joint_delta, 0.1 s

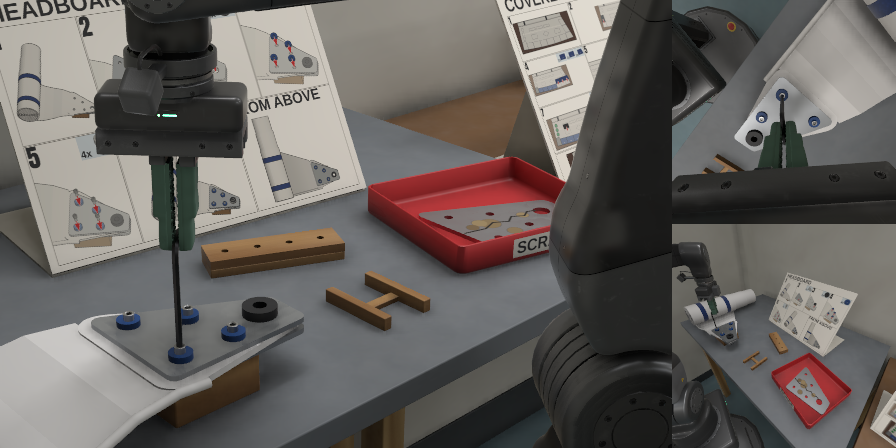R joints -66 6 90 0 83 95, 264 297 161, 1 2 -100, 49 87 2, 4. Torso joints 319. Base. Camera -519 575 530, 81 -44 -40, -47 -88 1

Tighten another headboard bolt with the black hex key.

R497495505498500613496
